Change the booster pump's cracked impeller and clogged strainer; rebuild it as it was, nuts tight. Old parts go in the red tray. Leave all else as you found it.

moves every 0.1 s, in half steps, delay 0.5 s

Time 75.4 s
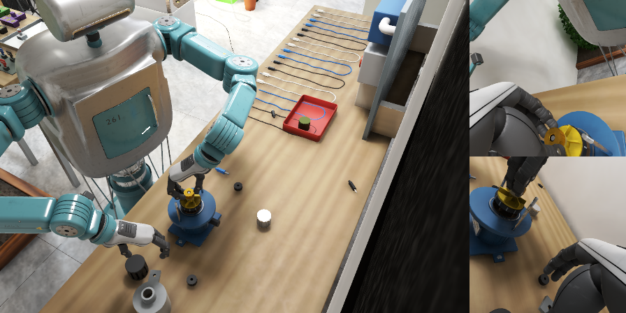C548 R435705357500600500600500508067t515506624i521588626m504588625e340650357 L459696395501600501596499529019t514472624i522437625m504437625e495656465

L498498501497404499500
L497500499497402499500
L499500498499394498500
L499498498500384500500t504487497
L499498498499376498500e432486418
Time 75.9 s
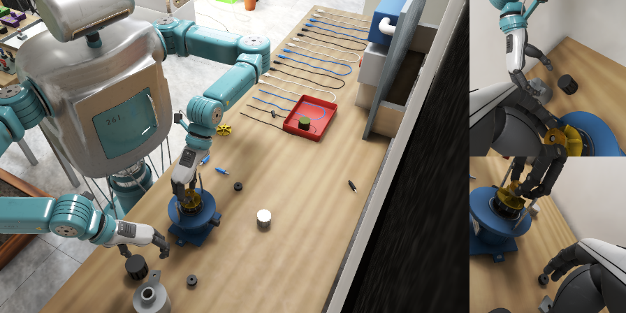C548 R435705357500600500600500508067t515506624i521588626m504588625e340651357 L459695395500600501535499594019t515472624i521437626m504438625e505648479

L499498498501374497500
L499500498501376497500e414476423
L499500498501376497500e406472430
L499498498499376496500
L499498498499376496500e407496446
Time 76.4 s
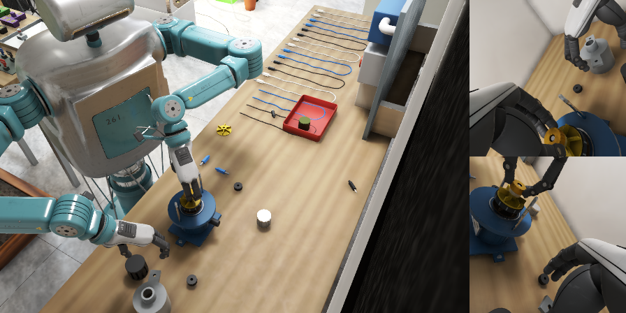C548 R435705357500600500600500508067t515506624i521588626m504588625e340650357 L459695395499600501444498583019t515471624i521437626m504437625e499645470

L500500500501376497500e405478457
L501500502501376497500t503488497m500504499e400472465
L500498500498410497500t501495499i500505499m500502500e427488476
L500498500498458497500t499500500i500499500m500499500
Lt499501500i500499500m500499500
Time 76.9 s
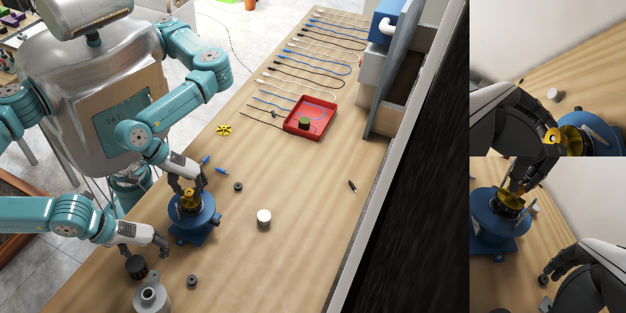C548 R435705357500600500600500508067t515506624i521588626m504588625e340650357 L460695395499600501401499486019t516471624i521437626m504438625e478642452

Lt500501500i500498500m500498500
L502500499500500500500t500502500i500498500m500497500
Lt500504500i500496500m500496500
L500500500t500504500i500495500m500495500
L500498500500504500500t500502500i500496499
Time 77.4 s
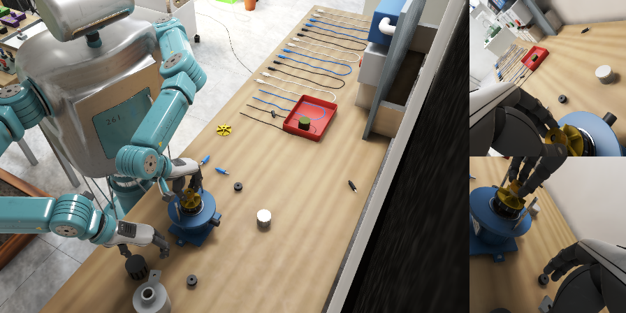C548 R435705357500600500600500508067t515506624i521588626m504588625e340650357 L460695395500600500436500423021t516473625i521436626m504437625e459639444

L499500498500540500500e527494509
L498500497500586500500m500499500e560492523
L498500497500616500500t499500500m500499500e585500535
L498498497498622501500
L497498499498622501500i500501500e587496548
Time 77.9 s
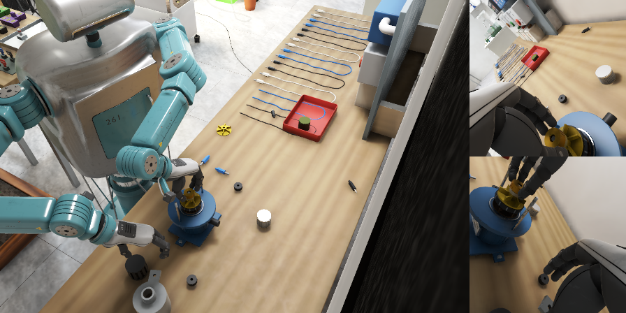C548 R435705357500600500600500508067t515506624i521588626m504588625e340650357 L460695395500600500436500423031t516477624i521430626m504431625e459639444

L497498499500624500500
L497500502500624500500
L498500504500622500500
L498500504501622502500e579506580
L499502503501622502500
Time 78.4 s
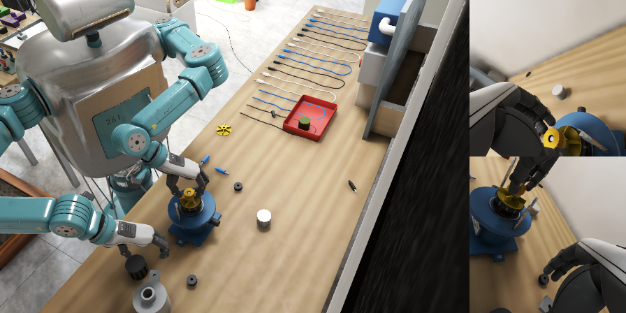C548 R435705357500600500600500508067t515506624i521588626m504588625e340650357 L460695394500600500400500497032t515477624i521429625m504430625e474637450

L499500503500614500500e555518569
L501500502500604500500
L501500502501596502500
L503502501501590502500
L503502501501588502500
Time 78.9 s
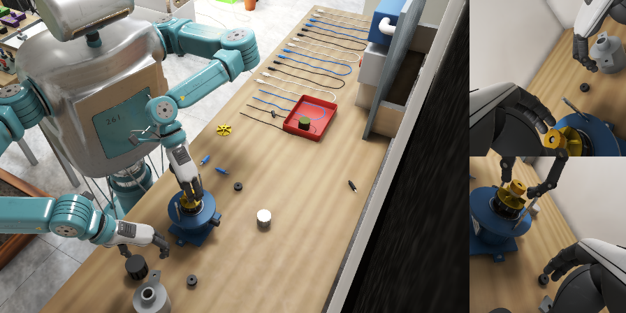C548 R435705357500600500600500508067t515506624i521588626m504588625e340650357 L459695394500600500453500588032t515477624i521430625m504430625e496637468

L500500500500592500500e493556483
L500500500500598500500e478576462
L501502502500604500500t500497500i500501500m500503500
L501504502500612500500t500495500i500504500m500505500
L502500499500618500500t500495500
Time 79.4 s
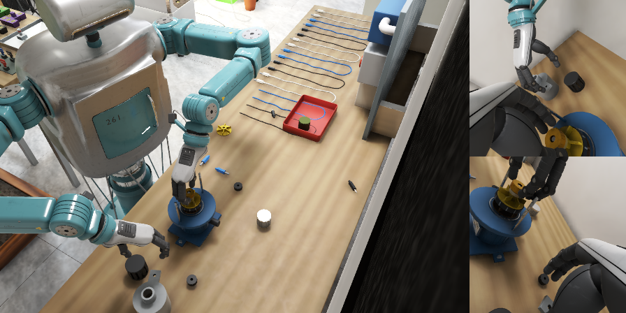C548 R435705357500600500600500508067t515506624i521588626m504588625e340650357 L459695395500600500540499592032t515477624i521430625m504430625e505643479

L502500499500618500500t500495500i500504500m500505500
L500500500499610498500t500498500i500504500m500505500e395466409
L500500500501546497500t500501500i500499500m500505500
L500498500499460496500t500497499i499500500m500500499
L501500502499404496500t499490498i499503499m500500499e596516581
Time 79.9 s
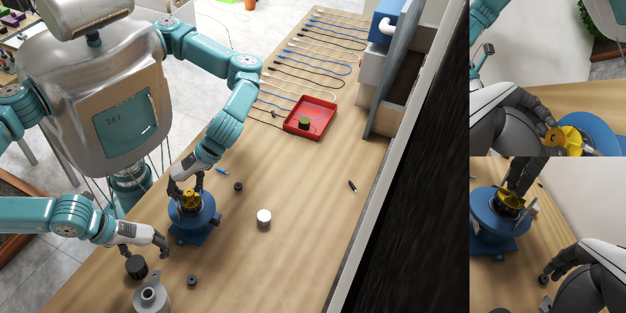C548 R435705357500600500600500508067t515506624i521588626m504588625e340650357 L460695395500600500597500523025t515474624i521432625m504433625e498657468

L501498502501382497500t500486496i500507498m500502499
L498500501500380500500t502485496i500509498m500506498
L497498499498388501500t503486496e559480579
L497498499498396501500
L497498499498402501500
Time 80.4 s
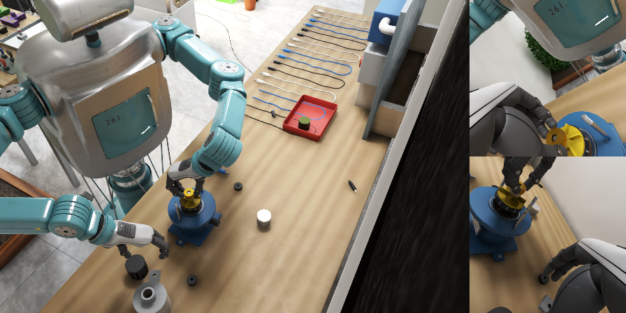C548 R435705357500600500600500508067t515506624i521588626m504588625e340650357 L460695395500600500600500491022t515473625i521434625m504437625e485654456

L496498501498406501500t504486496
L496498498498406501500e501480502
L496498498500404500500
L496498498499402498500
L495498496499394498500
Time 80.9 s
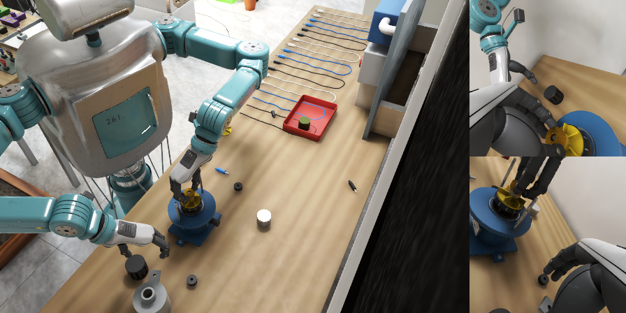C548 R435705357500600500600500508067t515506624i521588626m504588625e340650357 L460695395501600501561499579019t514471624i521436625m504437625e504652477

L497498495499382498500
L498498494499376498500e429488417
L498498494501376497500e420488418
L499498496501376497500e408472422
L499498496501376497500e406480430
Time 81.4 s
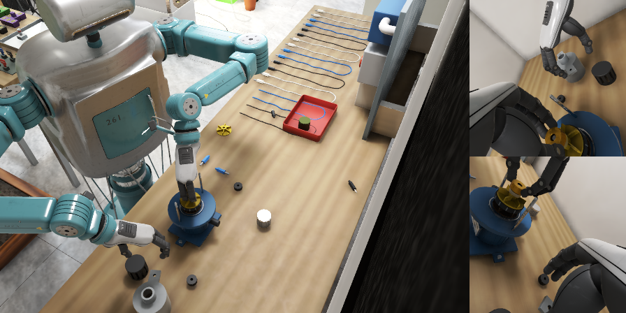C548 R435705357500600500600500508067t515506624i521588626m504588625e340651357 L459695395500600501479499598019t514471624i521436625m503437625e503645476

L499498496501376497500t506485496e407498439
L501498497501376497500e407494449
L501500497501376497500e401478458
L502500499501382497500t505488497i499507498m501504499e402476466
L503498498499420498500t501496499i500503499m500501499
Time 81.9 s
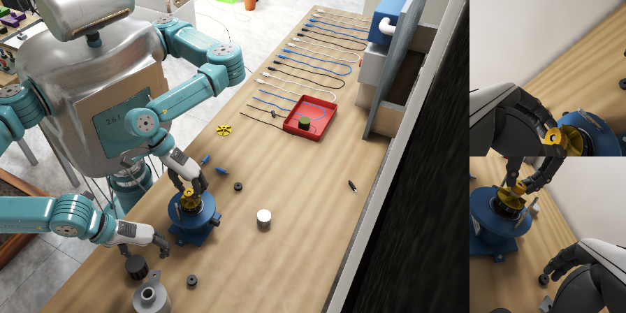C548 R435705357500600500600500508067t515506624i521588626m504588625e340650357 L460695395499600500403499526019t513471624i521436625m503438625e486642457

L503496498497466499500t499501500i501500500m500499500
L504498499500492500500t499502500i500499500m500499500
Lt500502500i500498500m500498500
Lt501502500i500498500m500498500
Lt501504500i500496500m500494500
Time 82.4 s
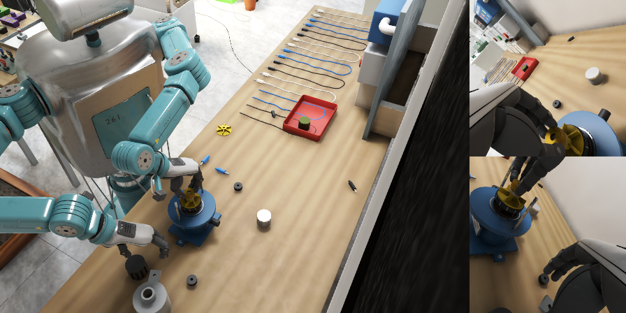C548 R435705357500600500600500508067t515506624i521588626m504588625e340650357 L460695395500600500431500428019t515471624i521435625m504437625e462638445

Lt501503500m500495500
Lt501502500
L497500499500504500500m501499500
L496502498500542500500t501500500e525490510
L498502497500586500500e559492521
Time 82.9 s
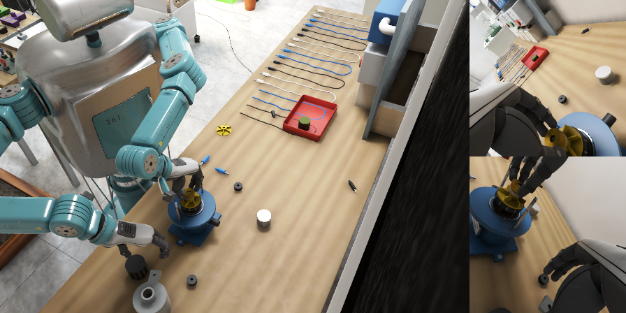C548 R435705357500600500600500508067t515506624i521588626m504588625e340650357 L460695395500600500436500423026t513474624i522433625m503434625e459639444

L499500498500614500500e585498535
L497498499500620500500
L496500501500622500500e587498548
L496500501500624500500
L497502502501624502500
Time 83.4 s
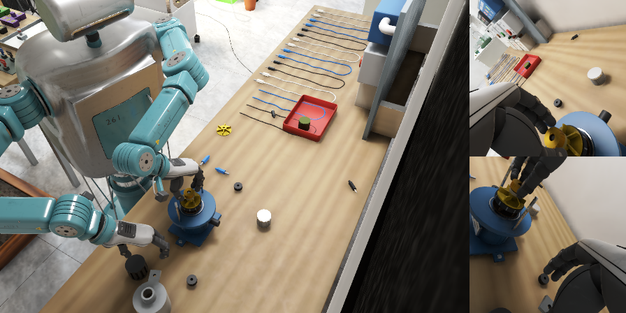C548 R435705357500600500600500508067t515506624i521588626m504588625e340650357 L460695394500600500422500437032t515477624i521430625m504430625e461638445

L497500502501622502500
L497500502500622500500e578506578
L499500503500622500500
L501500504501614502500e556516571
L501502502501602502500
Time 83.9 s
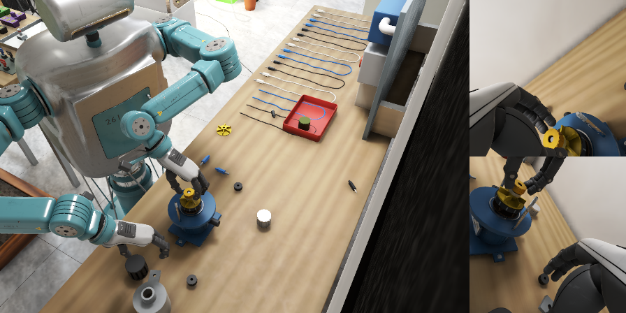C548 R435705357500600500600500508067t515506624i521588626m504588625e340650357 L459695394500600500409500541032t515477624i521430625m504430625e483637456

L501502502501596502500
L503500501501592502500
L503500501498588501500
L502500499500590500500e493556483
L500502500500598500500e478576459
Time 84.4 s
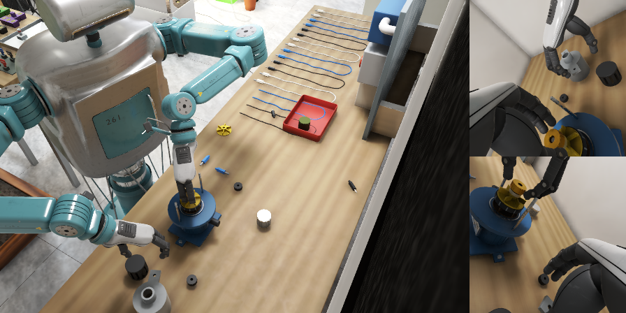C548 R435705357500600500600500508067t515506624i521588626m504588625e340650357 L459695395501600500492500600032t515477624i521430625m504430625e501639475

L501502502500604500500t500497500i500503500m500503500
L501504502500612500500t500495500i500505500m500505500
L502500499499618498500i500505500
L500500500499620498500t500496500i500505500m500505500
L500500500502612499500t500501500i500505500m500505500e389454407
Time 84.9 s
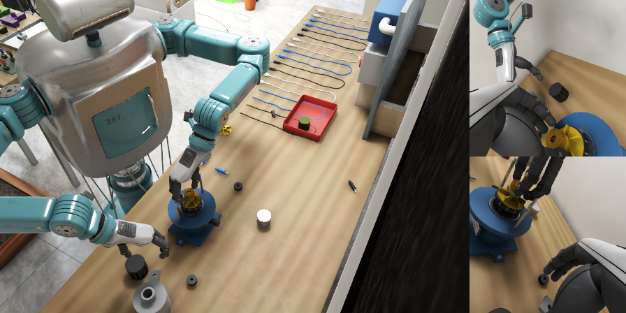C548 R435705357500600500600500508067t515506624i521588626m504588625e340650357 L459694395500600500567499574032t515477624i521430625m504430625e504648478

L500498500501542497500i500501500m500505500
L501496497499454496500m500502500
L504500502501400497500t500492499i499504499e596506585
L501500502501380497500t501486497i499508498m500501499
L497500499499382498500t501484496i499511497m500504498
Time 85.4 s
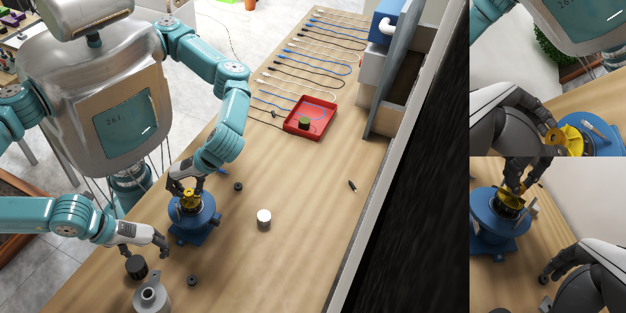C548 R435705357500600500600500508067t515506624i521588626m504588625e340650357 L460695395499600500598501481022t516473625i521436626m504436625e489656459

L499500498498390501500t502486496m500506497e554468575
L499500498498400501500t502485496
L499498498498408501500
L499498498498412501500i499510497
L497500499499412503500e498468504
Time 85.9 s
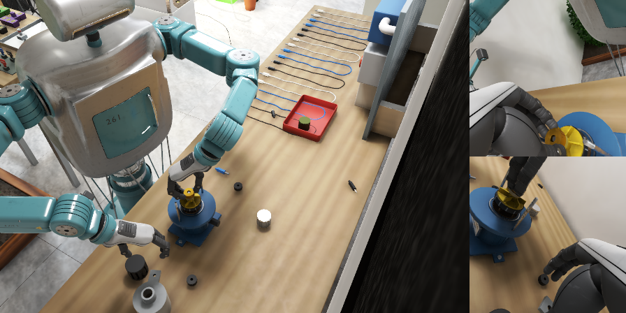C548 R435705357500600500600500508067t515506624i521588626m504588625e340650357 L459695395501600501593498536019t515472624i521437626m504437626e496652467

L497500499499408503500e493504486
L499500498500402500500
L499500498500392500500
L498498497500382500500
L501500497500378500500
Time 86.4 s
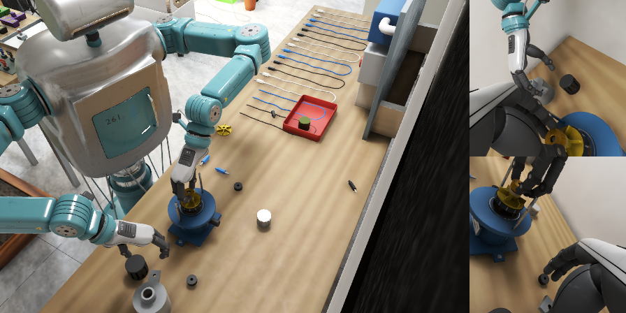C548 R435705357500600500600500508067t515506624i521588626m504588625e340650357 L459695395501600500534499594019t514472624i521438626m504438625e504640479

L501500497500376500500e419494417
L499498498500374500500
L499498498502374499500
L499500498502376499500t505485496i500510497e412526435
L498500501502376499500e407500446
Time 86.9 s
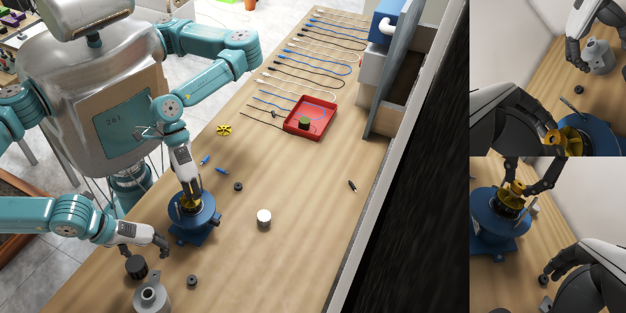C548 R435705357500600500600500508067t515506624i521588626m504588625e340651357 L459695394500600500444500583019t513472624i521438625m504438625e498639470

L498500501502376499500e402480456
L499500503503376501500t505487496i499509497m500506498e399480463
L498498501499410503500t502494499i500504499m500503500e430490477
L498498501498456501500t499500500i499500500m500499500
Lt499501500i500499500m500499500
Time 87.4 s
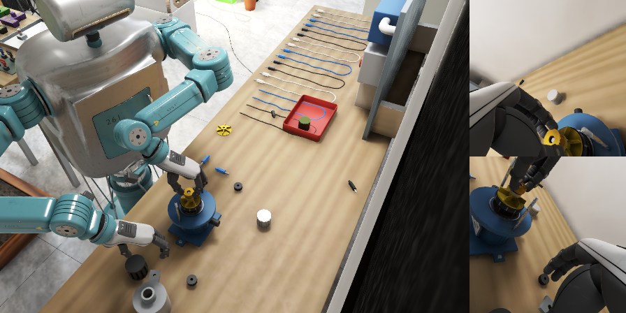C548 R435705357500600500600500508067t515506624i521588626m504588625e340650357 L460695394500600499401500486019t513472624i521438626m504437625e478641452

Lt500502500m500498499
Lt500502500i500498500m500498500
Lt500504500i500497500m500496500
Lt501503500i500493499m500495500
Lt502502500
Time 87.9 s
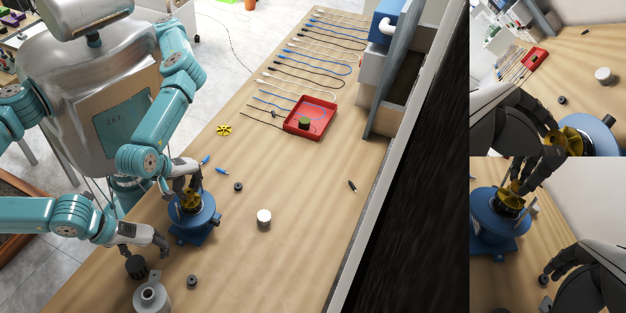C548 R435705357500600500600500508067t515506624i521588626m504588625e340650357 L460695395501600499437500423021t513473624i521437626m504436626e459638444

Li500497500
L498502497501534502500t501500500m501499500e520494508
L498502497503580501500e554496520
L498500497500610500500e579500530
L498498497498618501500
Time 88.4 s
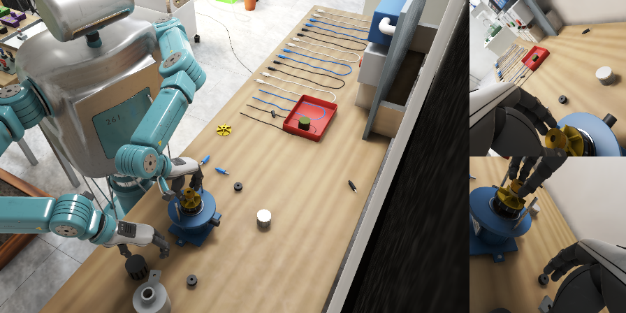C548 R435705357500600500600500508067t515506624i521588626m504588625e340650357 L460695395500600500437500423030t513477624i521431625m503431625e459638444

L497500499498618501500e588500547
L497500502500618500500
L497500502500618500500
L498498501500618500500
L498500504501618502500e579502577
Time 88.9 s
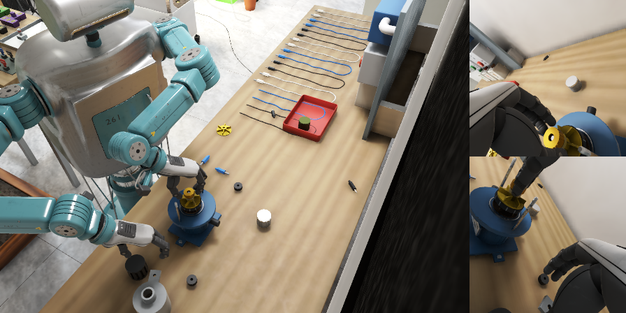C548 R435705357500600500600500508067t515506624i521588626m504588625e340650357 L459695394500600500404500471032t515477624i521429626m504430625e468637447

L498502504501618502500
L499502503501614502500e558516570
L501502502500606500500
L501502502501598502500
L501502502501592502500
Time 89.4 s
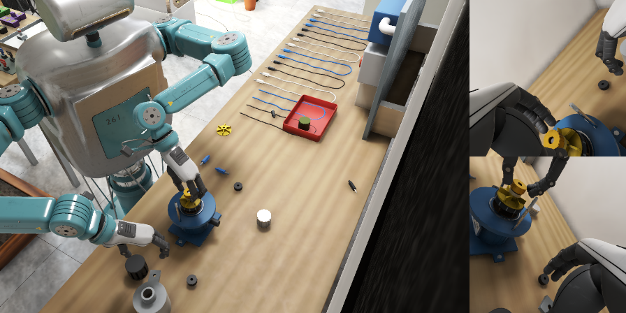C548 R435705357500600500600500508067t515506624i521588626m504588625e340650357 L459694394500600500428500570032t515477624i521429626m504430625e490636462

L503500501499590503500
L503500501498590501500
L502500499500592500500e487574473
L500502500500594500500t501497500i500504500m500503500
L501504502500604500500t501495500i500506500m500504500
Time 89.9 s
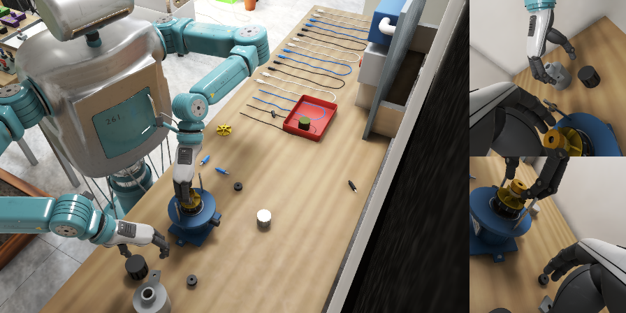C548 R435705357500600500600500508067t515506624i521588626m504588625e340650357 L459695395500600501517499599032t515477624i521429626m504430625e503641478

L503500501499614498500t500495500i500506500m500505500
L500500500499620498500t500496500i500506500m500505500
L500500500500604500500t500499500i500501500m500505500e410478413
L498500501502524499500t500501500m500505500
L500500500501438497500m500505500e554502550
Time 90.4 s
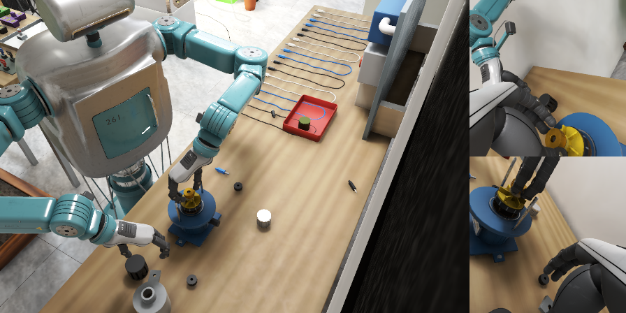C548 R435705357500600500600500508067t515506624i521588626m504588625e340650357 L459695395499600501584500554029t515475624i521432626m504431625e502655474

L502500503501392497500m500505500
L499500503502382499500t501493499i500505499m500501499
L497500499500388500500t501488497i499509497m500504497e558478577
L499500498498398501500t501483496i499511497m500505497
L500500500498404501500i499509498
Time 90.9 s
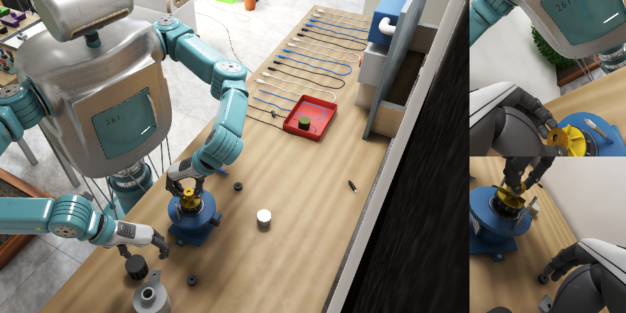C548 R435705357500600500600500508067t515506624i521588626m504588625e340650357 L459695395499600500599501488022t516474625i521435626m504438625e487654457

L497500499500408500500m500505498
L497500499500408500500t502485496i500509497m500506498e500482500
L497500499500404500500
L498500497500398500500
L498500497500392500500
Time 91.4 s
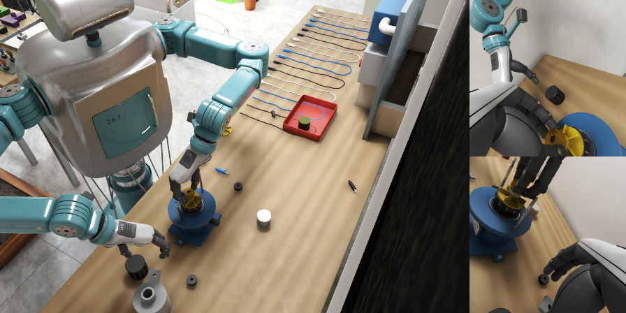C548 R435705357500600500600500508067t515506624i521588626m504588625e340650357 L459695395500600501560499580019t515472624i521438625m504438625e504651477

L498500497500386500500
L498500497500382500500e432488422
L498500497502380499500
L498500497502380499500e414476427
L499500498502380499500e407474431
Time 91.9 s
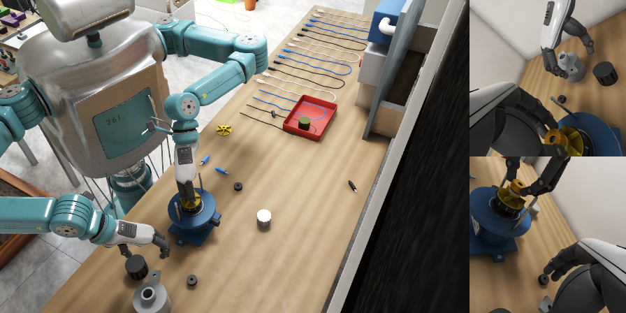C548 R435705357500600500600500508067t515506624i521588626m504588625e340651357 L459695395500600501477499597019t514472624i522438625m504438626e503645475

L499498498501380497500
L497498499502380499500e411502448
L498496501503380501500t505485496e402476456
L499490503503380501500e399468466
L498486504498410501500e432480480
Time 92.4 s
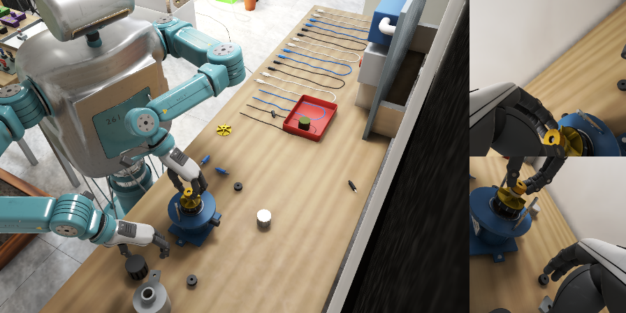C548 R435705357500600500600500508067t515506624i521588626m504588625e340650357 L460695394499600500404499528019t513472624i522439625m504438626e486642457

L498490501498456501500e468492495
hold
Lt500488497i499508498m501504498
L497500499500500500500t499490497i499506498
hold
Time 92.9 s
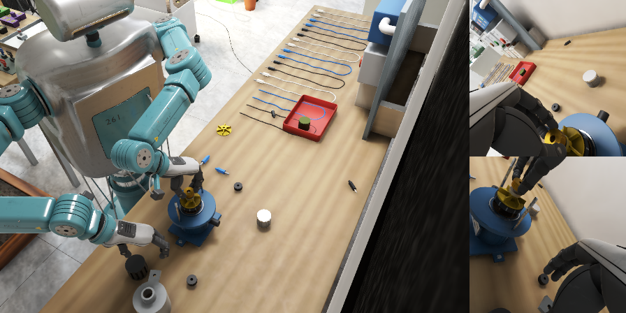C548 R435705357500600500600500508067t515506624i521588626m504588625e340650357 L460693395500600501428500430018t516472624i522438625m504438626e463637445

L500494500500502500500i499507498m500504499
L503472501500506500500
L512454504500514500500e507458510
L537462516502528499500e545452528
R503498505500502500500e500504500 L567486533503546501500e592470545
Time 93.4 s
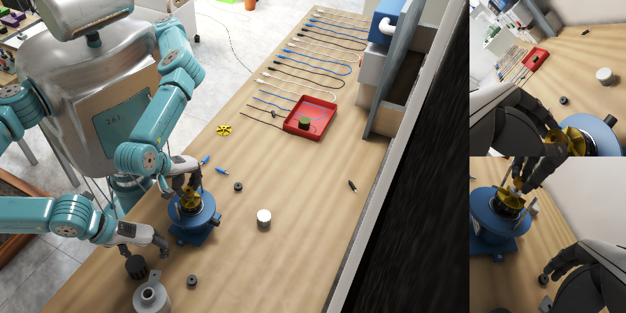C548 R435705357500600500600500508067t515506624i521588626m504588625e340650357 L460693395500600500436500423019t517472624i521437625m504438626e458636444

R518488524500508500500e513488498 L588524543501566502500t499488497i499508498m501504498e631502565
R533480550500518500500 L596556547499580503500t499487496i499509497m501505497e644532578
R549470575498532501500 L594574549498590501500t500486496e635538593
R560462592500544500500 L590580546500594500500e617530605
R564458602500550500500 L590584546500596500500m500505498e599524615
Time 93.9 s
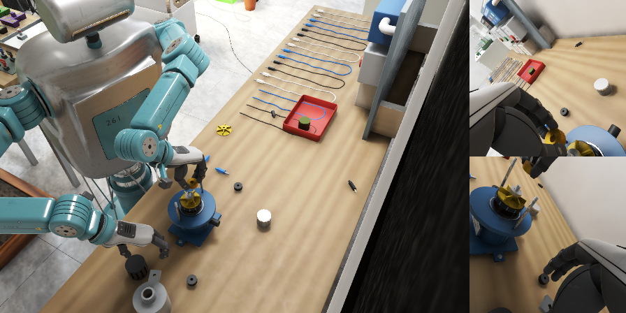C548 R435705357500600500600500508067t515506624i521588626m504588625e340651357 L465686397501600500425501434019t516472624i521437625m504438626e462630447

R564460602502552499500 L587584546500594500500e585528623
R561468594502546499500 L586584547500588500500e570534626
R553482580502536499500 L579586544500580500500e553538618
R537494557500524500500 L564582532500562500500e534538588
R522502533500514500500 L543572522500542500500e518536553
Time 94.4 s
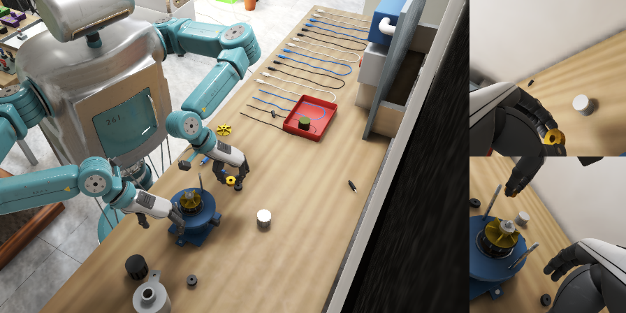C548 R446698374500600500598500482067t515506624i521588626m504588625e350646356 L489702409500600500400500504019t515472624i521438625m504438625e496635468

R509504513 L522554512500520500500e508528523
L508534505t500490497i500506498m501504499
L502514499t500497500i500502500m500501500
L499504498500496500500t500501500i500499500m500499500
Lt500501500i500499500m500499500
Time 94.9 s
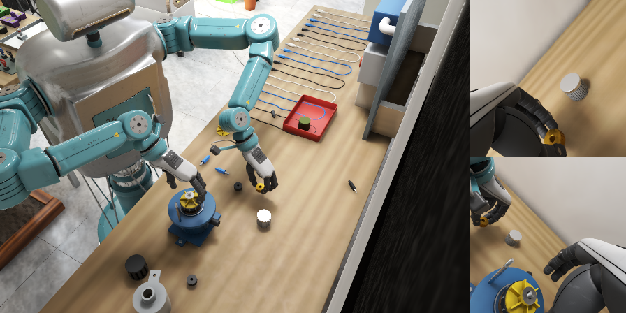C548 R459693394500600500588500452067t515506624i521588626m504588625e378639361 L509724419500600501426499567019t515472624i521438625m504438625e512643497

Lt500501500i500498500m500498500
Lt500502500i500497500m500497500
Lt500505500i500494500m500493500
Lt500504500
Lt500501500
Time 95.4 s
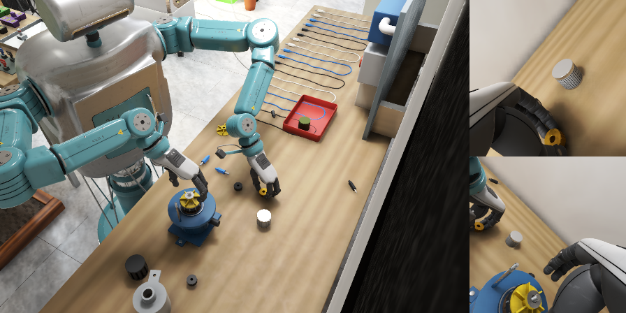C548 R460693395500600500587500451067t515506624i521588626m504588625e381639362 L510730420500600501429499570022t515474624i521437625m504437626e513648500

R500506500 L502488499
R500522500 L502462499
R499536503 L492440498500512500500
R499544503 L472430494500538500500e500456526
R500542500t500506500i500497499m500496500 L453430490500566500500t500498500i500501500m500501500e498448530
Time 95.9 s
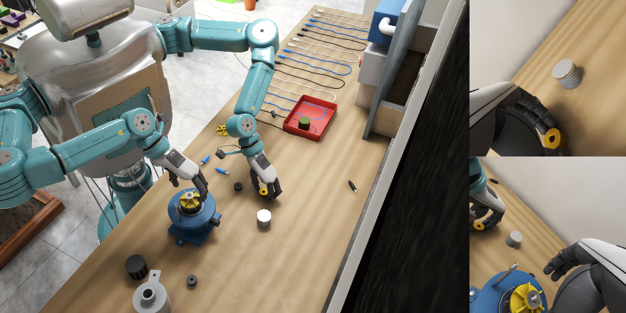C548 R460693395500600500587500451067t515506624i521588626m504588625e381639362 L510730420500600501429499570032t515478624i521431625m504430626e513648499

R500534500m500495500 L435438485500588500500t501493499i500504499m500503499e495452522
R500520500t500506500i500496500m500495500 L427448483498596501500t500498500i500501500m500501500e492456510
R500510500500498500500t500505500i500494500m500495500 L427456483498584501500t501494499i500504499m500503499
Rt500504500m500495500 L440464484498562501500t500501500i500499500m500501500
Rt500499500i500495500m500495500 L466482491501532502500t500495499i500503499m500502499
